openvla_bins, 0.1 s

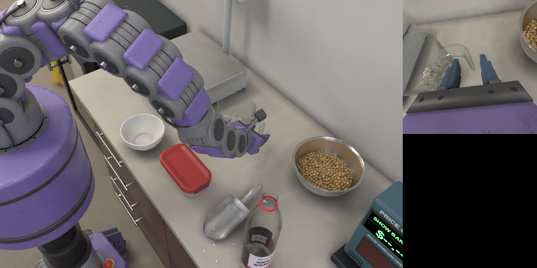R 171 -1 1137, 50 -11 86, 75 55 -37, 42. Camera 942, -1 -67 -74

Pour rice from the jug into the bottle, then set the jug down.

120 128 113 128 128 129 171
